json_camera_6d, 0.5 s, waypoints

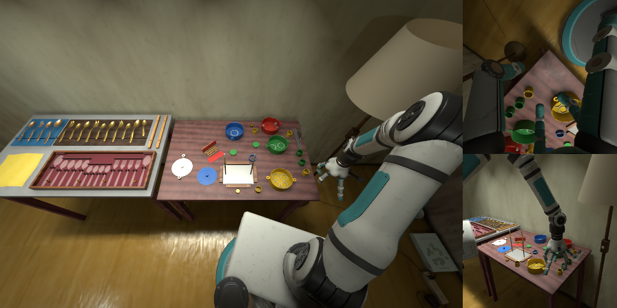R 495 122 883, 2 57 82, -98 -15 12, 75, tips 0 -53 147, 113 -37 129, 24 34 147, -24 34 147, -113 -37 129. Base. Camera 968, 0 -54 -84
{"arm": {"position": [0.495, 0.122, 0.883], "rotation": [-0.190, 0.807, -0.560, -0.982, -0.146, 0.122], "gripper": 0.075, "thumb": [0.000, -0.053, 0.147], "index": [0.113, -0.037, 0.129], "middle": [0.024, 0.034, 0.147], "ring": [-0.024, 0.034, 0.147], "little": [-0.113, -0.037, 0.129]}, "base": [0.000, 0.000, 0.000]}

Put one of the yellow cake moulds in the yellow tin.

{"arm": {"position": [0.479, 0.104, 0.928], "rotation": [-0.108, 0.806, -0.582, -0.994, -0.068, 0.091], "gripper": 0.048, "thumb": [0.000, -0.035, 0.146], "index": [0.113, -0.037, 0.129], "middle": [0.018, 0.025, 0.146], "ring": [-0.018, 0.025, 0.146], "little": [-0.113, -0.037, 0.129]}, "base": [0.000, 0.000, 0.000]}
